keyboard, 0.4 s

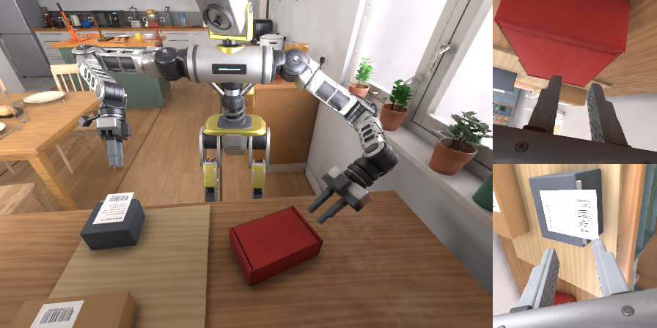R -379 383 528, 11 78 -61, -22 62 76, 35. L 186 441 387, -70 64 -31, 41 0 -91, 28. Base. Camera 564, 0 59 81, 100 -1 0

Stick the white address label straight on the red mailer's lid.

R> a9 f20 w6 k1 e5 l3
